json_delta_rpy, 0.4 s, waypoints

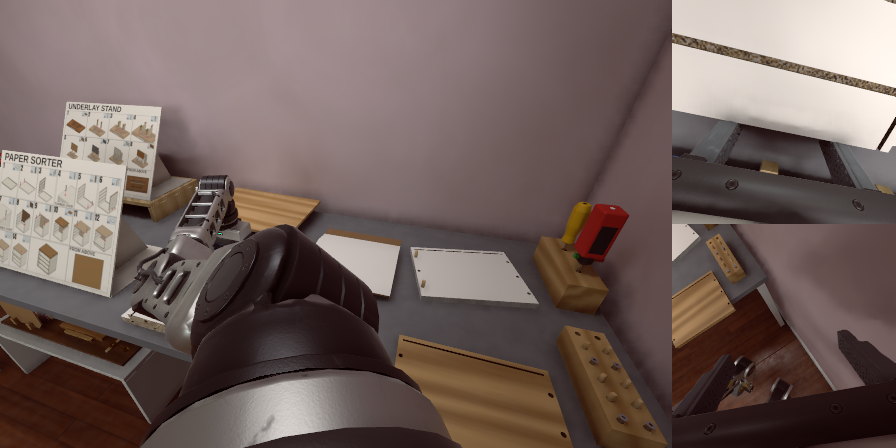R 327 -134 1095, 43 36 -83, 65 -76 0, 110. L -97 716 775, 0 1 -100, -89 46 1, 80. Base. Head 80 31. Camera 56 89 1240, 16 85 -51, 98 -18 0

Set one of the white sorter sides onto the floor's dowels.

{"right": {"position": {"x": 0.0, "y": 0.0, "z": 0.3}}, "left": {"position": {"x": -2.7, "y": -4.4, "z": 10.7}, "rotation": {"roll": -0.2, "pitch": 0.0, "yaw": 0.0}}}
